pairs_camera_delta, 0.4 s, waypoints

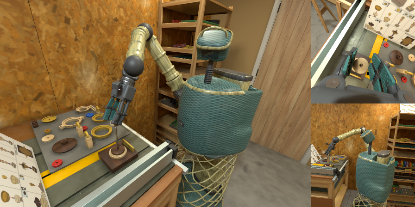R -173 60 572, -36 93 -6, -81 -28 52, 43. Base. Camera 1401, 4 -91 -41

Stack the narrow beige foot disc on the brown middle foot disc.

position x=-3 y=+74 z=+33 grip=-10 | base forward=+0 left=+0 turn_left=+0.0
